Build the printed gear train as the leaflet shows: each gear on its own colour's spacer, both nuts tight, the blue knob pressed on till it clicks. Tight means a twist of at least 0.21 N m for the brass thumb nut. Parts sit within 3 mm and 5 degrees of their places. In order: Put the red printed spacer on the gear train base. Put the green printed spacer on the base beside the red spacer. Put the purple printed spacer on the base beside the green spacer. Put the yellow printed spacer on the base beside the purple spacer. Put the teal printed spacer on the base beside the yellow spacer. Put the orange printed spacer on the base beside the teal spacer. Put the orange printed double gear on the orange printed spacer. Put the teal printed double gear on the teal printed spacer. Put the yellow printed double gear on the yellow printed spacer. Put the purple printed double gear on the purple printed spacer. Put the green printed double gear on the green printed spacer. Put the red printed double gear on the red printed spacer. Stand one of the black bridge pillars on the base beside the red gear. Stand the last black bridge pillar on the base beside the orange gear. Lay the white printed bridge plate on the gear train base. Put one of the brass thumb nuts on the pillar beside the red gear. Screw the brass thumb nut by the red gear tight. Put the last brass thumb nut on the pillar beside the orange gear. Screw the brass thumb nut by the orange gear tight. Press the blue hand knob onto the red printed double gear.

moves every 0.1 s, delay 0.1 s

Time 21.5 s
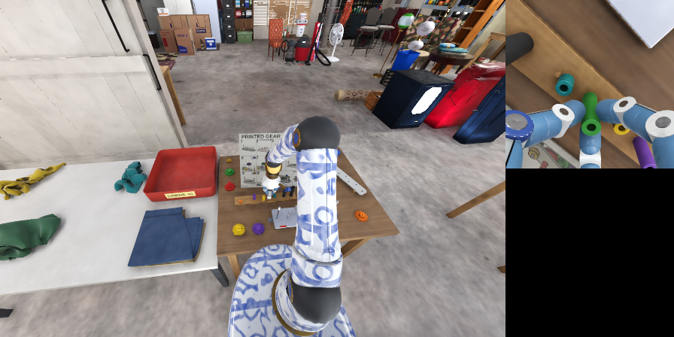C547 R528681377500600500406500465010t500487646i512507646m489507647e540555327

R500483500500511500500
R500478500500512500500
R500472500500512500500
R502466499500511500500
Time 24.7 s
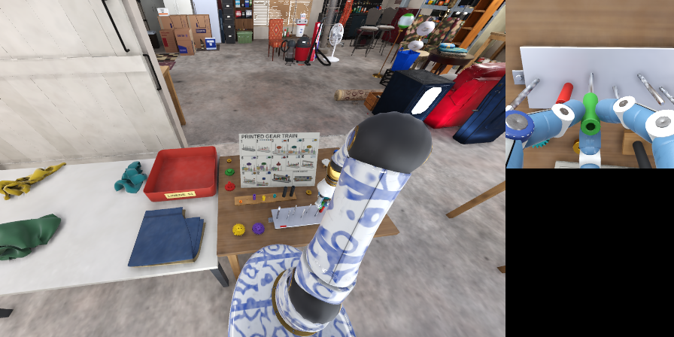C547 R582660350503600496408504538010t500487647i513507646m489506646e556539302

hold
R500508500
R500519500
R501529500e505512521
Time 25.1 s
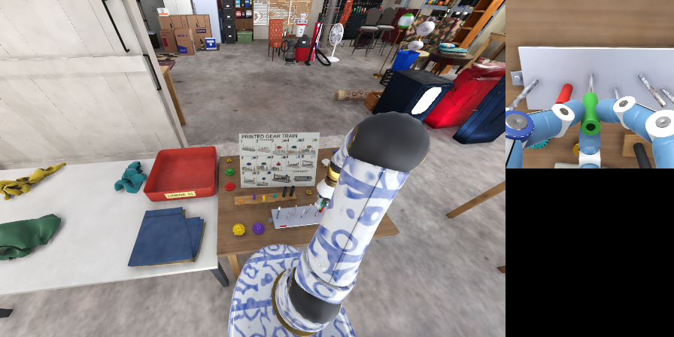C547 R582663350503600496408504538011t500487647i512507646m489506646e556539303

R500533500t500507497i492496496m507495496
R500530500500500500500t500508496i491495495m508494495
R500524499i490494495m509494495
R500517499t500509496m510494495
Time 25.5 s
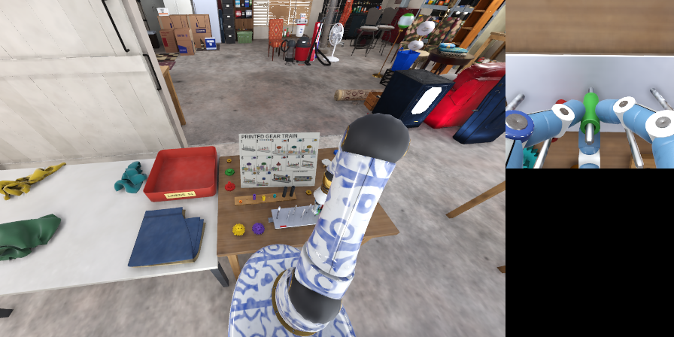C547 R582676350502600496408504538010t500487647i512507646m489506646e559545312

R500511500t500506497i494496497m506496497
R500505500
hold
hold
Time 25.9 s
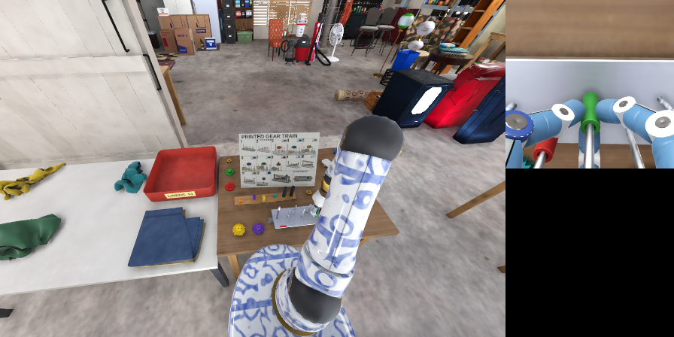C547 R582680350502600496408504539010t500487647i512507646m489506646e560548315

R500500500
Rt500505498i495497498m505497498
R500499500t500502499i498499499m502499499
Rt500499500i501500500m499500500
R500498500t500499500i501501500m499501500
R500498500t500498500i502501500m498501500
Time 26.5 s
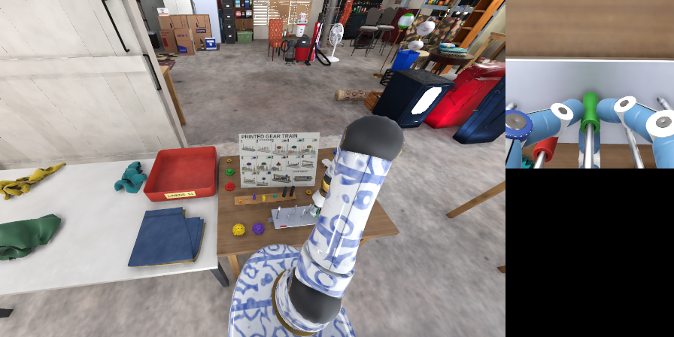C547 R582680350502600496408504539013t500486647i513508647m488507647e560548315

R500495500t500498500
R500490500500501501500t500494500i505503500m495503500
R500485500500502501500t500492500i507504500m493504500
R500480500500502500500i505503500
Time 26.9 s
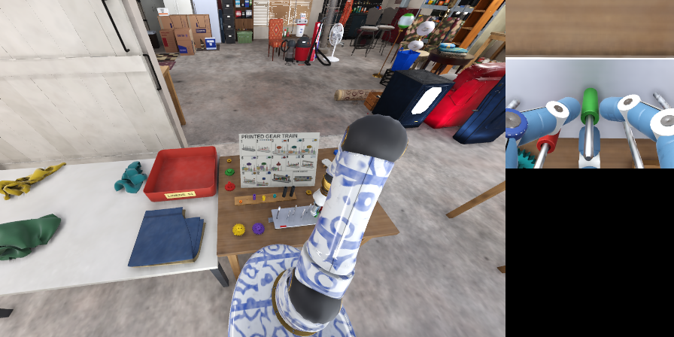C547 R582676350502600496408503539021t500481647i517510646m485509647e560547313

R500475500500502500500
R497471500
R489471503501502501500m499501500
R478474507
